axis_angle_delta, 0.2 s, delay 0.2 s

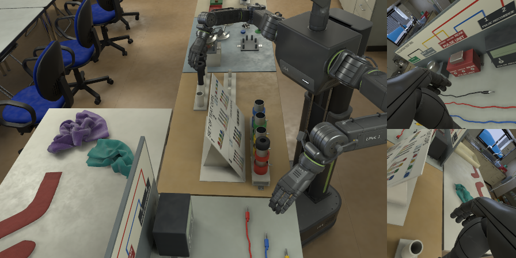R 322 -431 259, 0 1 -100, 89 45 1, 74, tips 12 -4 104, 17 83 105, 3 83 105, -11 83 102, -24 83 88. L 562 440 356, 0 0 -100, -100 0 0, 81, tips 13 10 103, 18 -89 104, 3 -90 105, -11 -90 102, -24 -88 86. Base. Camera 1013 830 1140, -32 -66 -67, -86 50 -8

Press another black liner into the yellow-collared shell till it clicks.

right position: -3.0 -6.6 -2.5; rotation: -0.12 0.24 -0.96 2.3; thumb: 0.0 -0.1 0.0; middle: 0.0 0.0 0.0; ring: 0.0 0.0 0.0; little: 0.0 0.0 0.0
left position: 0.0 0.0 0.0
base: 0.0 0.0 0.0
